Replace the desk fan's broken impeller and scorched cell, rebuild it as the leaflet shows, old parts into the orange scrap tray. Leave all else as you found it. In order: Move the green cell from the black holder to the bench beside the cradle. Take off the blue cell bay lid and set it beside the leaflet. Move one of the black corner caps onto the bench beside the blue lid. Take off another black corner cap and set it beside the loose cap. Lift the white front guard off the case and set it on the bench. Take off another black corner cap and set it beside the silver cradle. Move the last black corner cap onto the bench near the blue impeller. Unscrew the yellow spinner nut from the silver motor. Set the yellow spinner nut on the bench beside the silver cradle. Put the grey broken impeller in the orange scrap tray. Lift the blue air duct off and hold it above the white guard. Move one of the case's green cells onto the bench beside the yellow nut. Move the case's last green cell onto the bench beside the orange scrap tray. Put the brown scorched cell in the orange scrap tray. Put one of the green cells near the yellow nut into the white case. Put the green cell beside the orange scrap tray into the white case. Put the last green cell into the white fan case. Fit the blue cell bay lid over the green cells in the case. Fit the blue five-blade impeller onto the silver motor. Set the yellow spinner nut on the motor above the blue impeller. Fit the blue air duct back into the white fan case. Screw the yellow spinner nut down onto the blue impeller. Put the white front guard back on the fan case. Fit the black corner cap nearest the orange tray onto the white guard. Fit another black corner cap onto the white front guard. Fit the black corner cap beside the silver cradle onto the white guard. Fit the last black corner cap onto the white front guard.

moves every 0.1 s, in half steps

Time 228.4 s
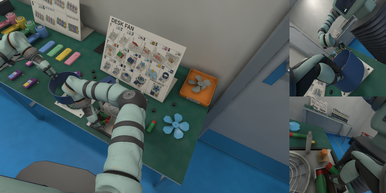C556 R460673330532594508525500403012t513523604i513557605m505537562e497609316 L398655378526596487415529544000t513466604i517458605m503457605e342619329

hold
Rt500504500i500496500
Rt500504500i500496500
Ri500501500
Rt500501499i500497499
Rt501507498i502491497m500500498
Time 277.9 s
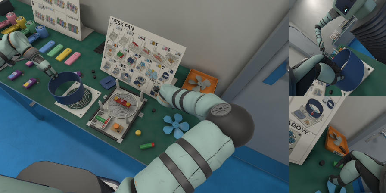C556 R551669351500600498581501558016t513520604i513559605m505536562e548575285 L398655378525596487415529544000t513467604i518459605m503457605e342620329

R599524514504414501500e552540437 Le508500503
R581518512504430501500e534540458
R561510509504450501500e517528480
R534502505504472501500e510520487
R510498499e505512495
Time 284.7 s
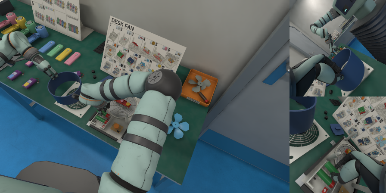C556 R461669340484594470543534583006t514526604i513551605m505538553e516579311 L398655378526596487415529544000t512467604i518459605m503457605e342620329

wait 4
R503498496
R505498497
hold
hold
hold
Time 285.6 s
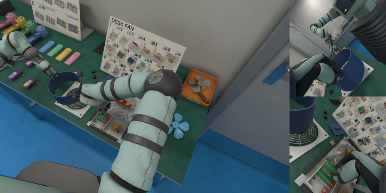C556 R461670340484594470543534583006t514526604i513551605m505538553e517579311 L398655378526596487415529544000t512467604i518459605m503457605e342620329

R505500497506498513500
R507504497514498526500
R507506495518496533500
R507506493516496531500
R505506495510498518500
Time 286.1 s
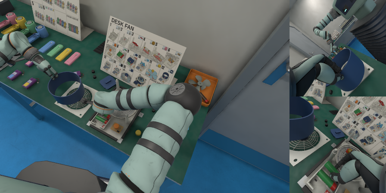C556 R462671340464591480533532589006t514526604i513551605m505538553e529585305 L398655378525596487415529544000t512467604i518459605m503457605e342620329

R503508496
R501508496500500502500
R503504496
R505500497
R505500497500500498500
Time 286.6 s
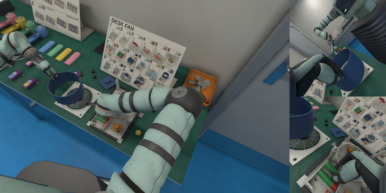C556 R462673340463591481533532589006t515526604i513551605m505538553e531588304 L398655378526596487415529544000t512467604i518459605m503457605e342620329

R503500496499500496500
Rt500515495
R500502498497500495500
R500504498495500491500
R498504500492500483500
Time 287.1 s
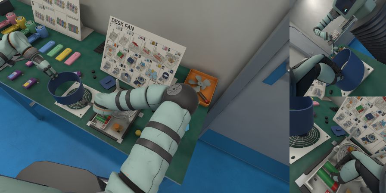C556 R462675340469592477535533588006t515526604i513551605m505538553e528587306 L398655378525596487415529544000t512467604i518459605m503457605e342620329

R498504500488500474500
R498502500489500476500
R498502500492500483500
R498500498495500491500
R501498496499500496500t500511496i501489496
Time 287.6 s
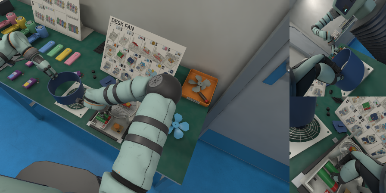C556 R462676340484594470540535585006t514526604i513552605m505538553e518584311 L398655378526596487415529544000t512467604i518459605m503457605e342620329

Rt500504499i500496499
Rt500499500i501500500
Rt500498500i500501500
Rt500497500i500501499
Rt500496500i500502499
